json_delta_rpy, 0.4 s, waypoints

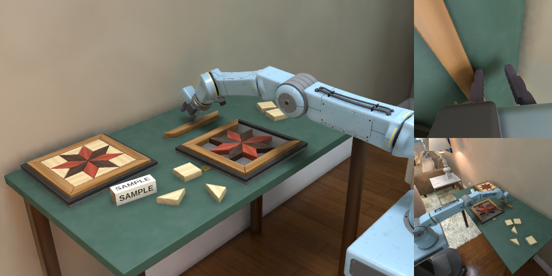R 910 -7 28, 63 -1 -78, 78 -1 63, 36. Base. Camera -182 957 659, 65 -62 -44, -70 -71 -4

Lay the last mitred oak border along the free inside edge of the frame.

{"arm": {"position": {"x": -53.3, "y": 0.2, "z": 1.3}, "rotation": {"roll": 0.1, "pitch": 12.7, "yaw": 0.5}}, "base": {"forward": -0.1, "left": 0.0, "turn_left": 0.0}}
